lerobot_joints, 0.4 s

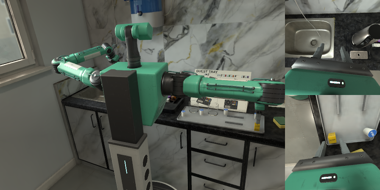R joints 78 101 -97 104 87 -71 -86, 369 -645 78, 0 0 -100, 100 0 0, 46. L joints 134 77 -121 116 82 -68 24, 581 431 345, 59 -1 -81, -22 -96 -15, 56. Torso joints 659. Base. Camera -943 -517 804, 83 40 -39, 40 -91 -10
{"right_j1.pos": 77.6, "right_j2.pos": 100.8, "right_j3.pos": -96.7, "right_j4.pos": 104.3, "right_j5.pos": 87.2, "right_j6.pos": -70.8, "right_j7.pos": -85.9, "right_grip.pos": 42, "left_j1.pos": 134.5, "left_j2.pos": 77.5, "left_j3.pos": -121.3, "left_j4.pos": 116.0, "left_j5.pos": 81.5, "left_j6.pos": -68.2, "left_j7.pos": 24.0, "left_grip.pos": 51, "t1.pos": 658.8, "forward.pos": 0.0, "left.pos": 0.0, "turn_left.pos": 0.0}

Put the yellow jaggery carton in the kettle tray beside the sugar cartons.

{"right_j1.pos": 75.4, "right_j2.pos": 99.2, "right_j3.pos": -99.1, "right_j4.pos": 103.1, "right_j5.pos": 86.5, "right_j6.pos": -66.3, "right_j7.pos": -85.2, "right_grip.pos": 42, "left_j1.pos": 134.5, "left_j2.pos": 77.5, "left_j3.pos": -121.3, "left_j4.pos": 116.0, "left_j5.pos": 81.5, "left_j6.pos": -68.2, "left_j7.pos": 24.0, "left_grip.pos": 51, "t1.pos": 658.8, "forward.pos": 0.0, "left.pos": -0.1, "turn_left.pos": 0.0}
